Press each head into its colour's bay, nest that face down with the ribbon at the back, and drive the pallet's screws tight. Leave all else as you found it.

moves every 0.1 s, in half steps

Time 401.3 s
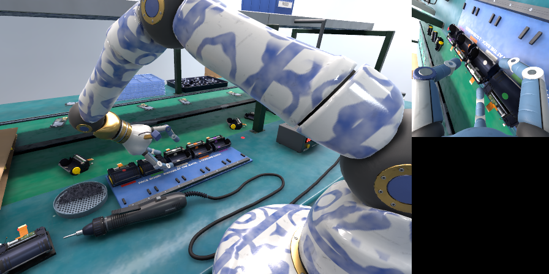C526 R472587395564563545449578464077t500453646i540523646m460523646e487494340

R510508505t500499500i502501500m498501500
hold
R500500500
hold
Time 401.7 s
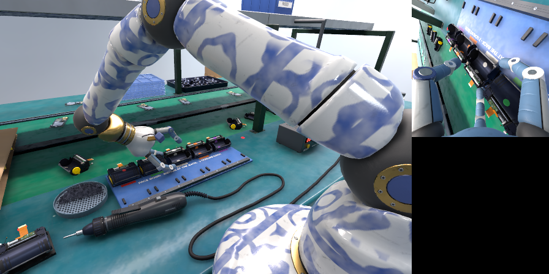C526 R473588396564563545449578464079t500452646i541524646m459524646e487494341

Rt500503500i497499500m503499500
Rt500509500i492496500m508496500
R502502502t500501500i498499500m502499500
Rt500505499i494496499m506496499
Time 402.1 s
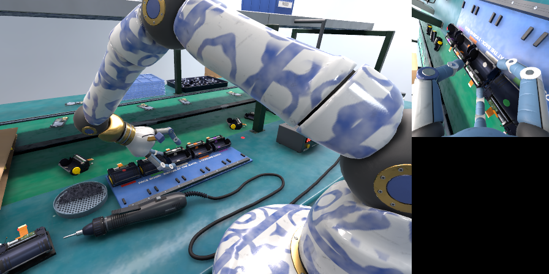C526 R473588396564563545449578464070t500457646i537522646m463521646e487494341

Rt500503500i501500500m500500501
Rm500500501
Rt500504501
Rt500501500i497498500m504498499
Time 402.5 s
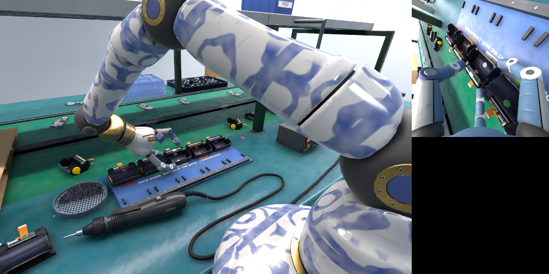C526 R473589396564563545449578464068t500461647i538521646m462521647e487494341

Rt500504499i492496499m509496498
Rt500504499i491495499m510495498
Rt500504499i491496498
Ri491497499
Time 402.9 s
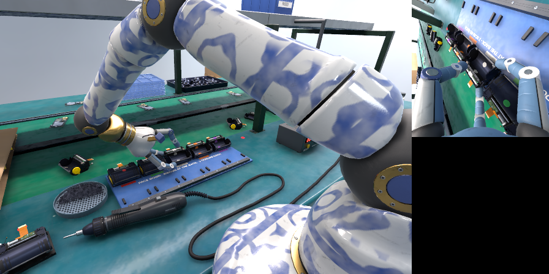C526 R473589396564563545449578464061t500465646i536518646m464519646e487494341

hold
R502498500498500502500t500501500
R502492502493500511500
R506484504487502519500
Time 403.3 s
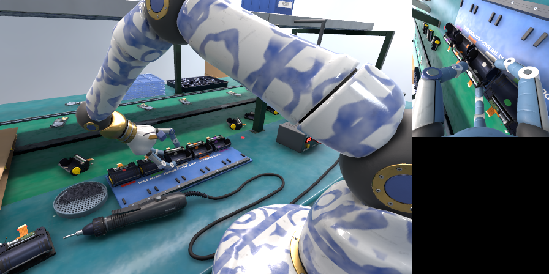C526 R473588396561567543445574461060t500466645i536518646m464518646e489492342

R508480505482502525500
R508478505478502530500
R506478506476502530500
R508480505476502530500
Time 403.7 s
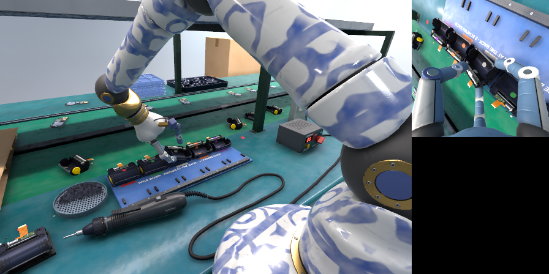C526 R474584397546584530431555452060t500466645i536518646m464518646e500482346

R508482505478502530500
R508482505478502532500
R506484506478500532500
R509484507478500530500
